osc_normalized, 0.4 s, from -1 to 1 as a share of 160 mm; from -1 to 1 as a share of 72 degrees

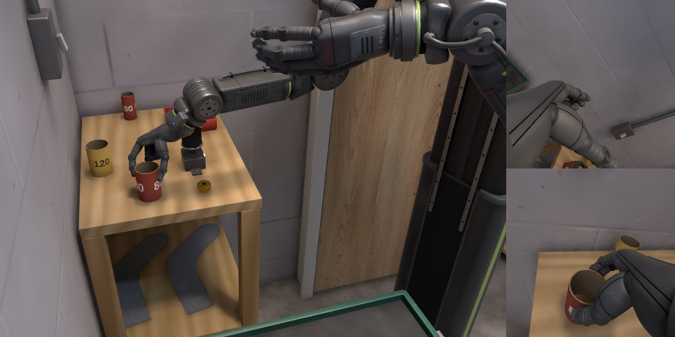R 552 -328 917, 35 29 -89, 63 -77 0, 44, tips 12 10 104, 20 67 105, 5 67 105, -8 34 50, -18 33 45. L 478 58 1325, 17 -98 2, -95 -16 28, 81, tips 13 10 103, 18 -89 104, 3 -89 105, -11 -90 102, -24 -88 86. Base. Camera 811 509 1474, -45 -71 -54, -85 53 0

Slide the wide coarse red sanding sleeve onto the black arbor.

[-0.030, -0.016, 0.360, 0.000, 0.000, 0.033, 0.27, 0.000, 0.000, 0.000, 0.000, 0.000, 0.000, 0.000, 0.000, 0.000, -0.003, 0.003, -0.006, -0.002, 0.006, -0.010, 0.000, 0.000, 0.000, 0.000, 0.000, 0.000, -1.00, 0.000, 0.000, 0.000, 0.000, 0.000, 0.000, 0.000, 0.000, 0.000, 0.000, 0.000, 0.000, 0.000, 0.000, 0.000, 0.000, 0.000, 0.000]
